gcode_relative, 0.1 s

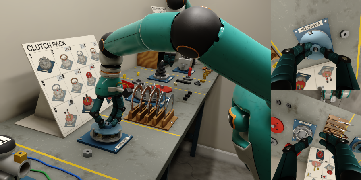R 378 -255 203, 0 0 -100, 0 100 0, 17, tips 0 -18 146, 12 16 147, -12 16 147. L 564 70 59, 0 0 -100, 65 76 0, 19, tips 0 19 143, 12 -17 145, -12 -17 145. Base. Camera 469 811 406, 2 -95 -30, -99 -6 10

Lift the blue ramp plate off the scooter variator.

T1 G91 G1 X0.0 Y0.0 Z0.0 A0.0 B0.0 C0.0 S17.8
T2 G91 G1 X-0.3 Y1.0 Z9.3 A0.0 B0.0 C0.0 S4.1
